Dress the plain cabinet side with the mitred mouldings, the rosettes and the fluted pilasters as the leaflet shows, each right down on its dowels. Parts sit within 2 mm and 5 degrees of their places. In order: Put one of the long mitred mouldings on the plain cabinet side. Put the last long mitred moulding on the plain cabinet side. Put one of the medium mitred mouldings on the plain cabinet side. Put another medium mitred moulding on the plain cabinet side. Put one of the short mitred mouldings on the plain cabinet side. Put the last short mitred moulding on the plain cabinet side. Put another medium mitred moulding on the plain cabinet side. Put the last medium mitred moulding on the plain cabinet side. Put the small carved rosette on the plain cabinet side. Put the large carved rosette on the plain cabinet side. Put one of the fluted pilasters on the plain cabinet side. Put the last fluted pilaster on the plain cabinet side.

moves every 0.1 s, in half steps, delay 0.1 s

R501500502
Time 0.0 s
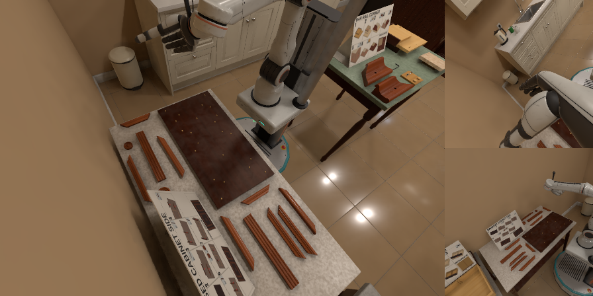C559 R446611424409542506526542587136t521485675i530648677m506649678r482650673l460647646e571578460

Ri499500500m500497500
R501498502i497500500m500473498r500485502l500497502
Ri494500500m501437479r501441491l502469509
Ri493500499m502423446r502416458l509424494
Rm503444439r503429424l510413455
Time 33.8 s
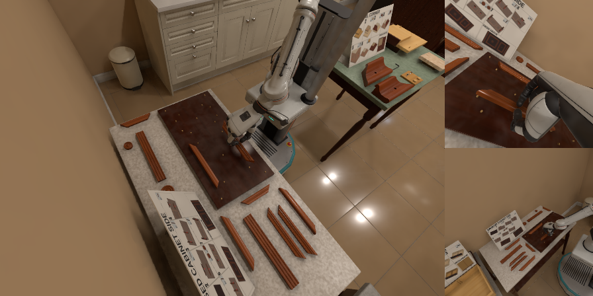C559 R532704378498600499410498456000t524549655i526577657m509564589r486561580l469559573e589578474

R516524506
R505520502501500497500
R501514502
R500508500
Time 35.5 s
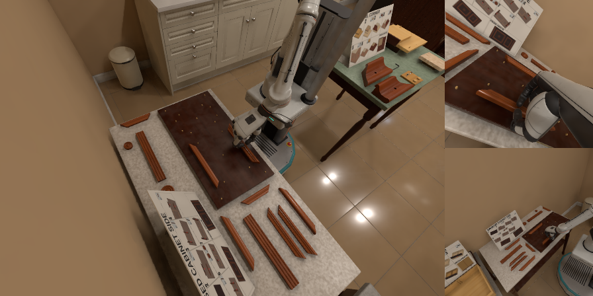C559 R538712380499600498411498455000t524549655i526577657m509564589r486561580l469559573e588578472

R498500501
R496504502498498501500
R496506502
R498504501
R497504499
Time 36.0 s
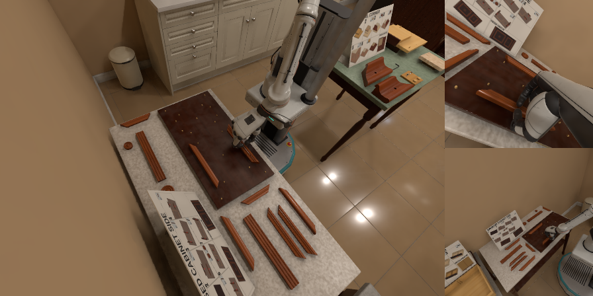C559 R538713380499600498411498454000t524549655i526577657m509564589r486561580l469559573e588578472

R497504499
R498504501
R499504503
R501506502
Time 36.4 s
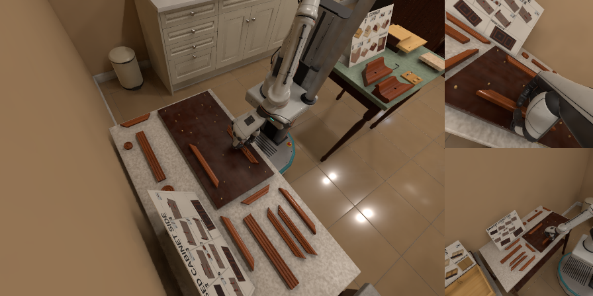C559 R537714379499600498411498454000t524549655i526576657m509564589r486561580l469559573e588578470

R501506502
R499504503
hold
hold
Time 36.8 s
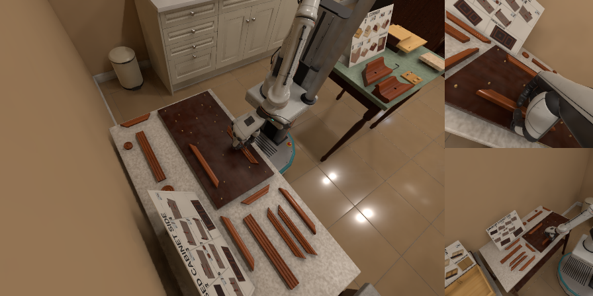C559 R537715379499600498411498454000t524549655i526577657m509564589r486561580l469559573e587578470

R498498501
hold
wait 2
R501500502t500507498i501494497
Rt500501500i500499500
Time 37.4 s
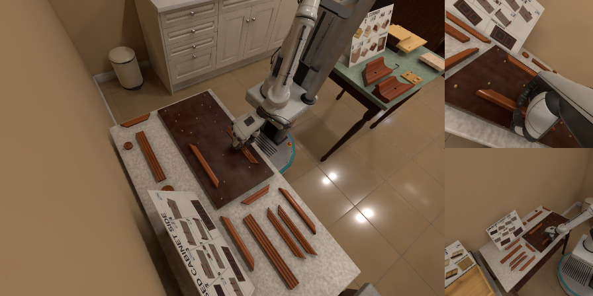C559 R537715379499600498411498454000t524549655i526576657m509564589r486561580l469559573e587578470

R499502503t500499500i500501500
Rt500498500i500502500
Rt500497500i500503500
Rt500496500i499504500
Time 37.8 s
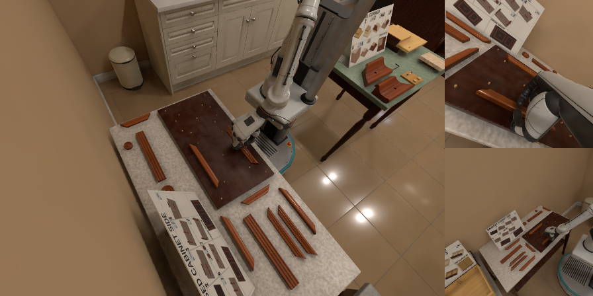C559 R537715379499600498411498454001t524548655i527577657m509564589r486561580l469559573e587578470

Rt500493499i498512500m500499505r500499502l500498503
R500500500t500493500i498516500m500499508l501497504
Rt500496499i498511500m500499508r500497509l501496506
Rt500501500i499504500m500500509r500499506l501498507
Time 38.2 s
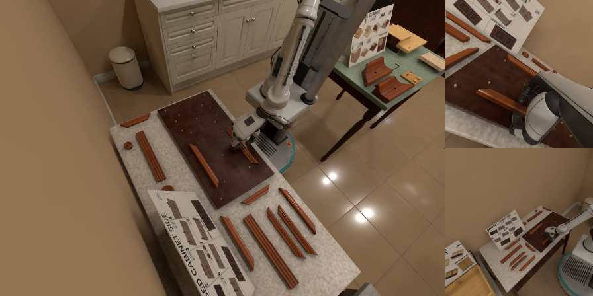C559 R537715379499600498411498454013t524541655i525588656m509563594r486560582l469558575e587578469

Ri500499500m500499508r500499504
Rr500500503l500501504
Rr500500503l500500503
Ri500499500m500500501r500500503
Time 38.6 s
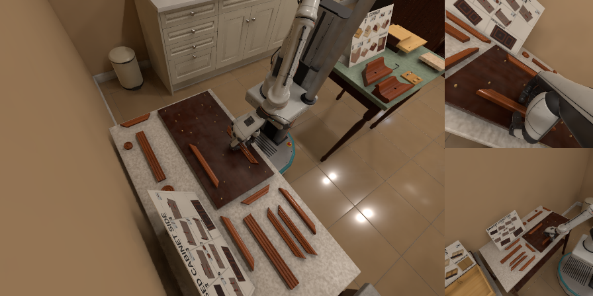C559 R537715379499600498411498454014t524542655i524592657m509562604r486558589l470556582e587578469

R501496502r500500503
R501492502l501500501
R498488501r500499502
R500480500
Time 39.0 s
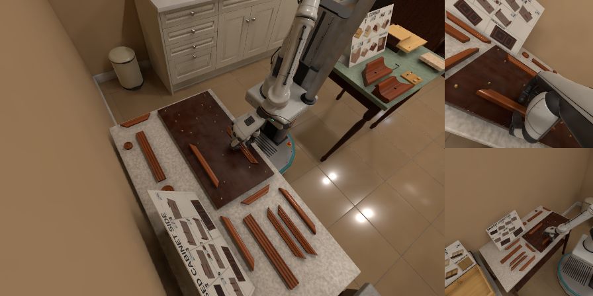C559 R538714379499600498411498454013t524542655i524592657m509561605r486558593l469555584e588578470

R506470493
R520462476
R536462452
R553470425502500499500
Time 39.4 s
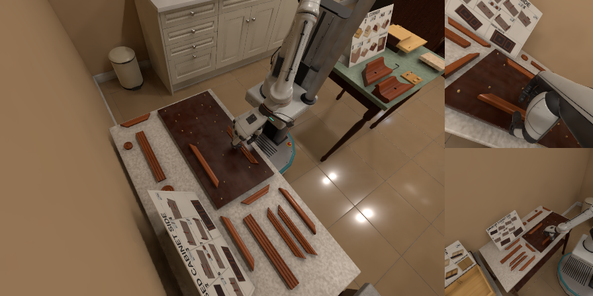C559 R539708377498600497411497454013t524542655i524592657m509561605r486557594l470555585e589578474

R566482409
R573490401501500497500
R572494404
R572496404501498497500
